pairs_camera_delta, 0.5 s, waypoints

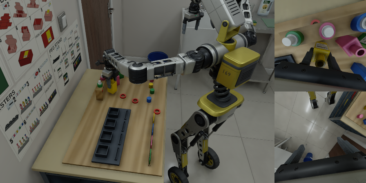R 359 -418 1459, -2 77 64, -82 35 -45, 110. L -156 -45 1329, -3 77 64, 54 -53 65, 44. Base. Camera 899, 2 -77 -64

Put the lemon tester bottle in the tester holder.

R: position x=+1 y=-1 z=+0 | L: position x=+1 y=+28 z=-81 rotation rx=+1.1 ry=-37.6 rz=-31.2 grip=-8 | base forward=-1 left=+0 turn_left=+0.0
